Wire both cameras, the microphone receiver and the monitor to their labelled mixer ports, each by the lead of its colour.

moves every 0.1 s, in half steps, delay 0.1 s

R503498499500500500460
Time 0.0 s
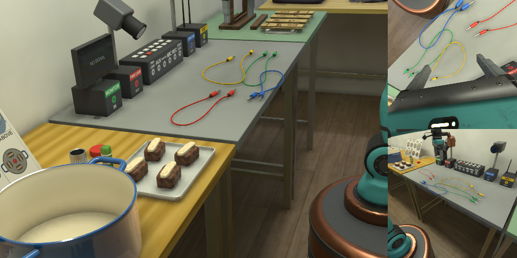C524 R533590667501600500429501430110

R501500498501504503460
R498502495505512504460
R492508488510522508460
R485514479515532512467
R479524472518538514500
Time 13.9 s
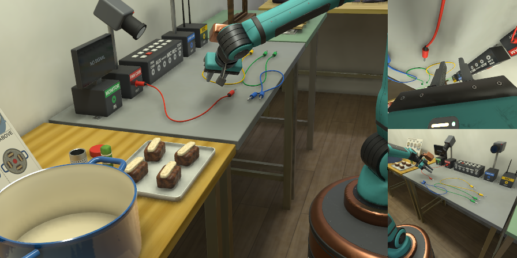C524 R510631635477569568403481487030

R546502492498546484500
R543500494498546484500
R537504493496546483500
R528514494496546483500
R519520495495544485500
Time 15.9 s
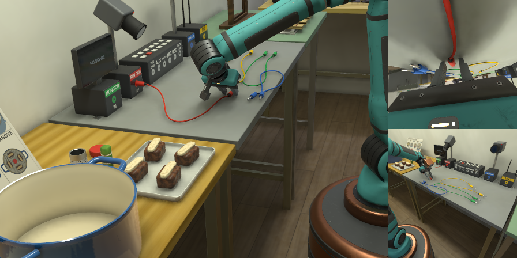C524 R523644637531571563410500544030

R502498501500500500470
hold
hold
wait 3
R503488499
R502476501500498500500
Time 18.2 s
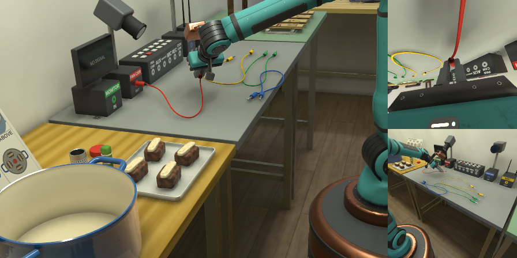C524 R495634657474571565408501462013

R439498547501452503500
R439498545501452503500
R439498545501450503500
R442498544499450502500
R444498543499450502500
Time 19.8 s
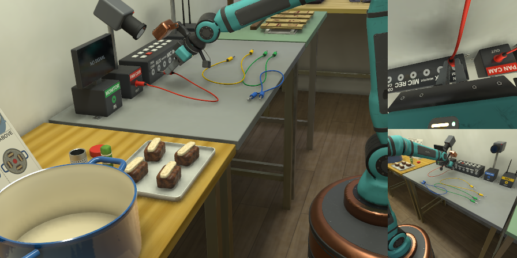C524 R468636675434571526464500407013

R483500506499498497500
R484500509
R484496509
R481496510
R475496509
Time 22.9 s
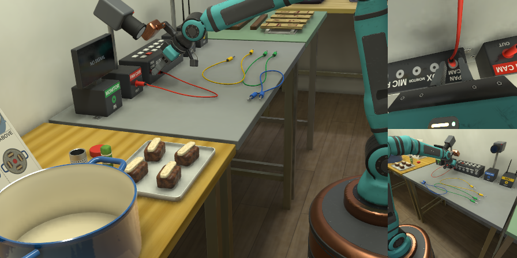C524 R457636679435572525465501406030

R542454504499524502500
R554458517499536502500
R560470532500544500500
R565486547500548500500
R570496558500548500500
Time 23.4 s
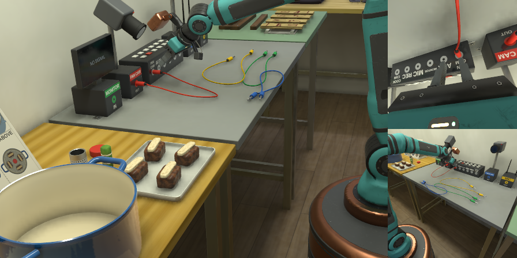C524 R466628681440571536448500414030

R573500561500548500500
R574502564500548500500
R573504565501550498500
R573504565501550498500
R574504564501550498500
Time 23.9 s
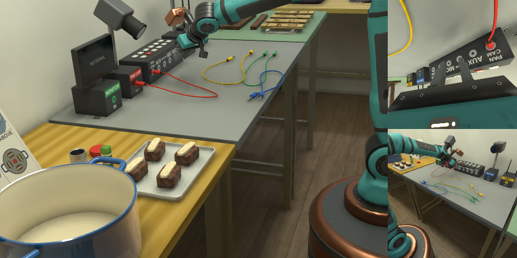C524 R481628694456571555421499438030

R576504562502550501500
R576504562502548501500
R576504564501548498500
R574504564501548498500
R575504562501550498500
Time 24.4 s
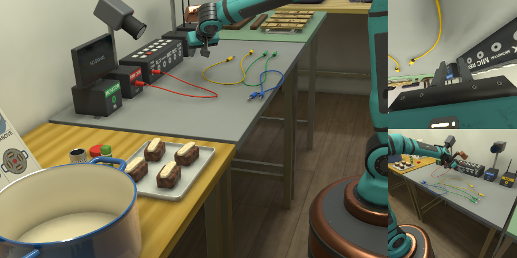C524 R496630708478571567404499470030

R575506562500550500500
R575504562500550500500
R576506562499550497500
R575504560499548497500
R572504558501548498500
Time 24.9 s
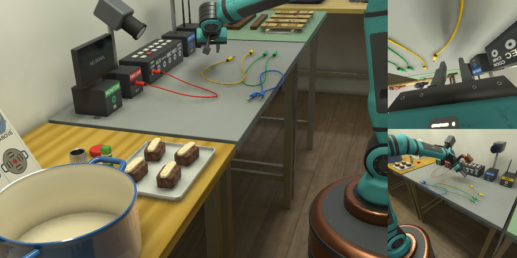C524 R512631722504571570400499507030

R565506554501548498500
R554512543501550498500
R539518531498548499500
R526520517500542500500
R514520508501532498500
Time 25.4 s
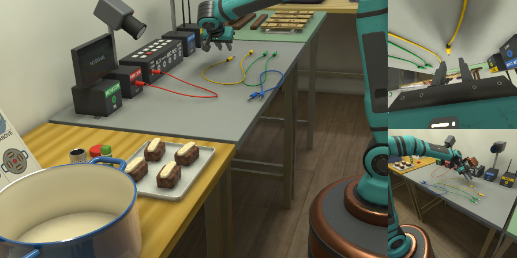C524 R524633733529571564409499542030

R506512500501518498500
hold
hold
hold
hold
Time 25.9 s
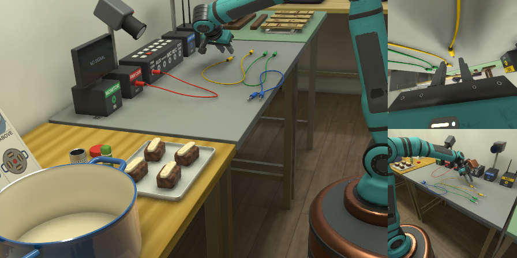C524 R526636733538570560416499555030

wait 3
R502498501
hold
hold
R504510506498502499500
R508524512
R510536517
R512538518
R510532513
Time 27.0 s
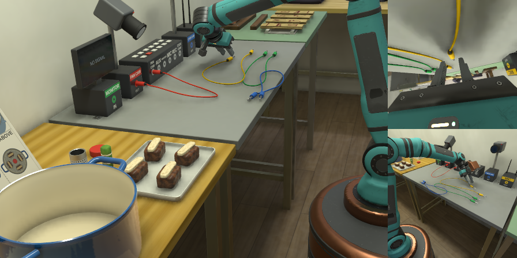C524 R526639735539571559417500555030

R507522509
R505512504
hold
hold
R503496499499500502470
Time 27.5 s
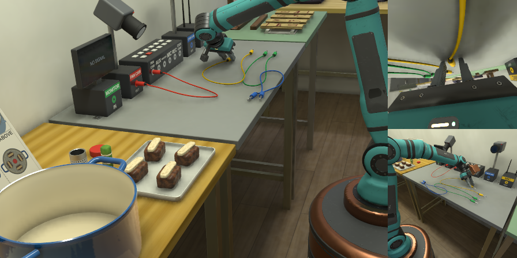C524 R528644737539571559417500555030

hold
hold
hold
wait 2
R502488501
R500476500500498500500
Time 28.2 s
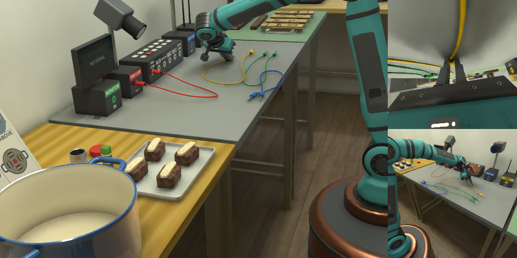C524 R528644737539571559417500555013

R499456497500488500500
R494444493500476500500
R484446487502464501500
R473458481502456501500
R463478475502452501500
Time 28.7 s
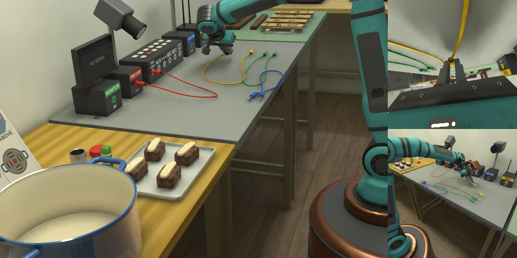C524 R526636737532571563411500545013

R458488470500452500500
R456494470499452502500
R454498469499452502500
R454498469499452502500
R454498469499452502500
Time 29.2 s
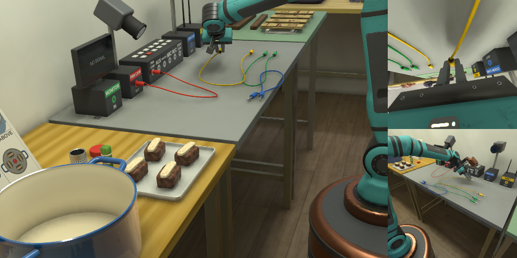C524 R517634731508571570401500511013

R454498469499452502500
R455496467501450503500
R455496467501450503500
R454498469500450500500
R454498469499452502500
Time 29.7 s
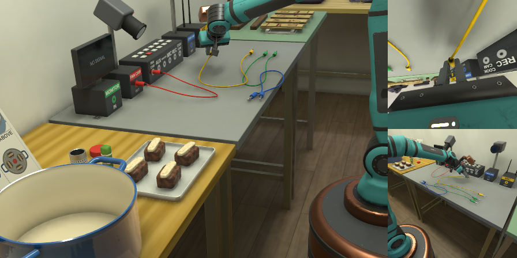C524 R507634724482571568403500475013

R454498469499452502500
R452496468499452502500
R454496469500452500500
R454498469500452500500
R454498469499452502500
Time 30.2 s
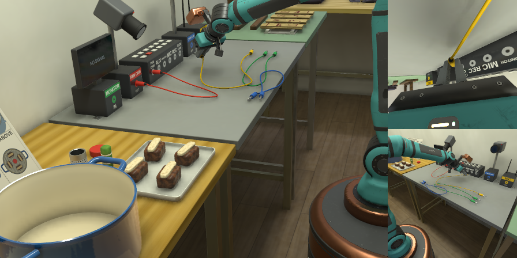C524 R496634717460571558418500442013

R456498470499452502500
R459498473499452502500
R460502482500452500500
R463506490499452502500
R468508498499460502500
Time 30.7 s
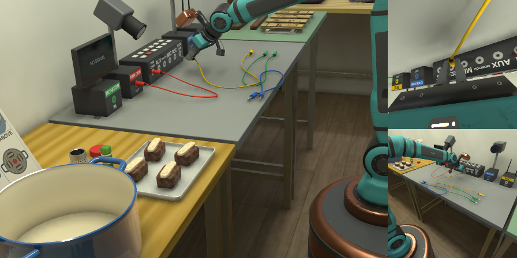C524 R486634711442571540444501417013

R478506502499468502500
R488502502
hold
R502498501500498500500
hold
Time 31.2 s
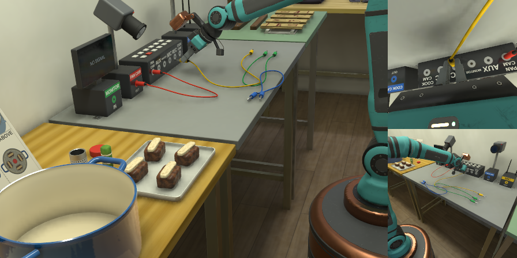C524 R481636711434571526463500407013

hold
hold
R496498500501498498500
R487500499499496497500
R482500502
R481498505
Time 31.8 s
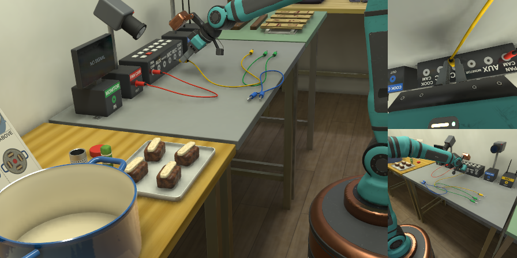C524 R481636711435572525464500407013

R482496508
R479498509
R477498510
R472496511
R470496512
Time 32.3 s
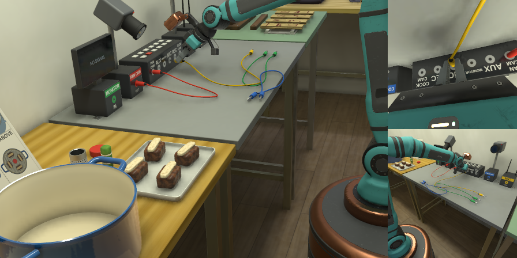C524 R476636712435572524465500406013

R467496513
R472496511
R475498509
hold
R487498506
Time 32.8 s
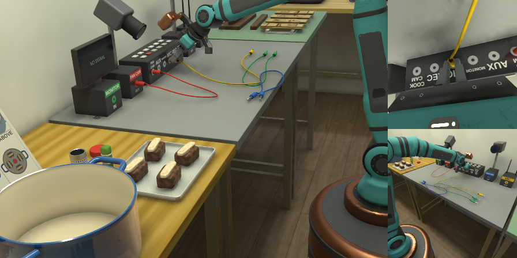C524 R471636714436573524465500406013

hold
hold
R494498504
R497498501503500503517
R500498500
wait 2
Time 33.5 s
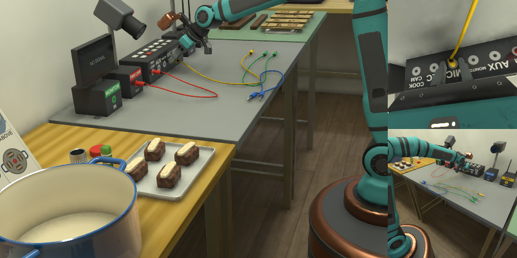C524 R470637715436573524465500406030

hold
hold
hold
hold
R510492496
R523484490500496500500
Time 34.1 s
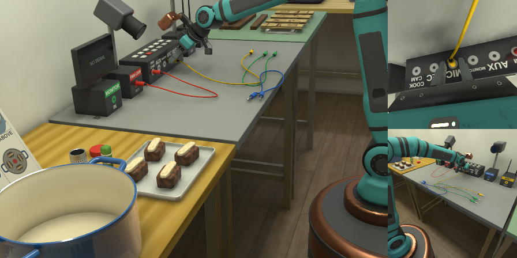C524 R471636714435572525465500406030

R546474475499488502500
R567466460499478502500
R588464436499468502500
R598468416500460500488
R597480401500456500500
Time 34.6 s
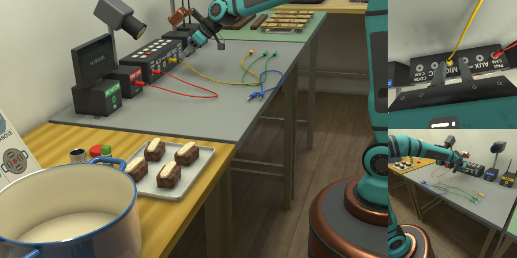C524 R483631706432572515478500402026

R591492394500456500500
R586500390500456500500
R585502389500456500500
R585502389500454500500
R584504391498454499500
